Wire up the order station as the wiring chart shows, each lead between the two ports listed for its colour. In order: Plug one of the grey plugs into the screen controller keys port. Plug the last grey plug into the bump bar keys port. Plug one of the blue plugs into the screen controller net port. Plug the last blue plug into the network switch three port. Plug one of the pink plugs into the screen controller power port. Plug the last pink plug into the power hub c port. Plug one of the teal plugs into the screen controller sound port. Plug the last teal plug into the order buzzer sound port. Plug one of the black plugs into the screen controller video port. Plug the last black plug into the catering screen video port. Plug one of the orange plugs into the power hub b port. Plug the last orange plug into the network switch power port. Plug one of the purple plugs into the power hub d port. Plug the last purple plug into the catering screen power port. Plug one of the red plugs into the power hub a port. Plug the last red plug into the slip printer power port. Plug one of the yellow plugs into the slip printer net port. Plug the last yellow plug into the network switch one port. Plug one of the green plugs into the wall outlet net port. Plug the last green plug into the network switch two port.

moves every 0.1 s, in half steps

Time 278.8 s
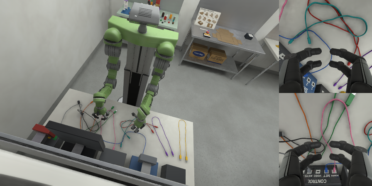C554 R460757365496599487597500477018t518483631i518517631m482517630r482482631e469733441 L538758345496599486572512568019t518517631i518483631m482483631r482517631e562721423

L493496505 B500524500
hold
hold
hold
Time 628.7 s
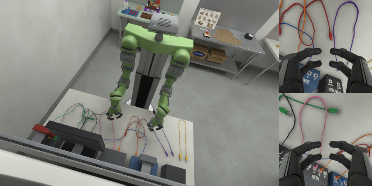C554 R485753365496598483592510539018t518483631i518517630m482517630r482482631e501730441 L569753345496599484597508524019t519517631i518483631m482483631r482518630e595723422

R502500502
L502498502
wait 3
B500503500
B500511500
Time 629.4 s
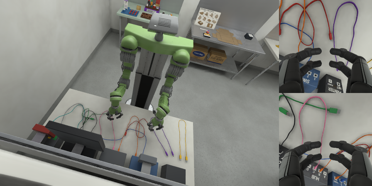C554 R486753365496598483592510539018t518483631i518517630m482517630r482482631e501730441 L569752346496599484597508524019t519517631i518483631m482483631r482518630e595723422

B500524500
B500537500
B500547500
B500555500
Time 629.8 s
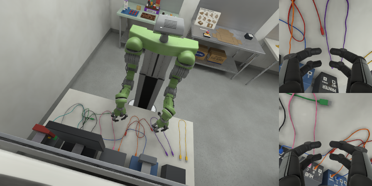C554 R499753362496598483592510539018t518483631i518517630m482517630r482482631e514730438 L582752342496599484597508524019t519517631i518483631m482483631r482518630e609723419

B501559500
B501560499
B500558499
B500554500
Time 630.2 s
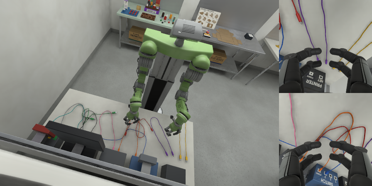C554 R523753356496598483592510538018t518483631i518517630m482517630r482482631e539730432 L607753336496599484597508524019t519517631i518483631m482483631r482518630e633723412

B500548500
B500538500
B500526500
B500513500
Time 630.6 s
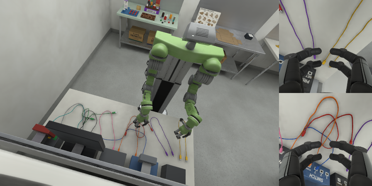C554 R541753352495598483592511539018t518483631i518517630m482517630r482482631e555730428 L624753332495599484597509524019t519517631i518483631m482483631r482518630e649723408

hold
hold
hold
hold
